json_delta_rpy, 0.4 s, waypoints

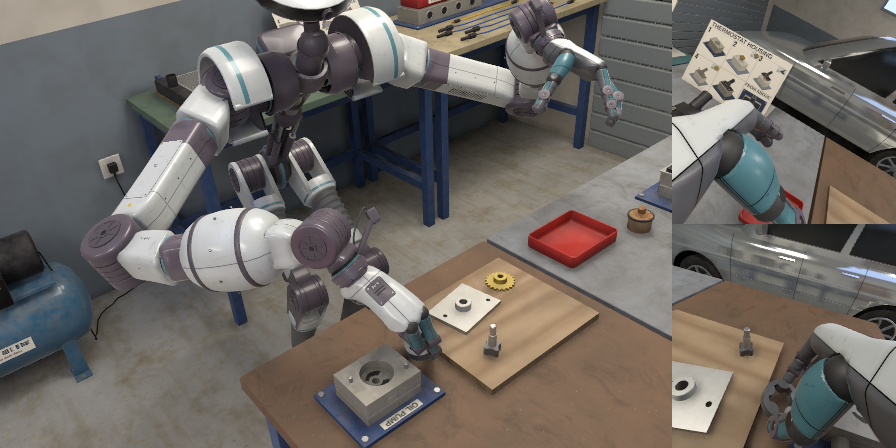R 828 -213 45, -1 34 -94, 100 5 1, 30, tips 21 23 153, 22 93 155, 9 54 85. L 686 308 272, 46 -65 -61, -76 -64 12, 119, tips 21 13 152, 30 -130 154, 6 -130 154. Camera 1495 -694 810, -75 39 -53, 52 85 -11

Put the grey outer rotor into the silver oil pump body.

{"right": {"position": {"x": 6.8, "y": -22.5, "z": 50.3}, "rotation": {"roll": -8.1, "pitch": 1.0, "yaw": -10.2}, "grip": 0.13, "thumb": {"thumb_x": 1.3, "thumb_y": 18.8, "thumb_z": -3.1}, "index": {"index_x": 2.1, "index_y": -18.4, "index_z": -3.1}, "middle": {"middle_x": 0.0, "middle_y": 0.0, "middle_z": -5.1}}, "left": {"position": {"x": -0.3, "y": 0.5, "z": 0.0}}}
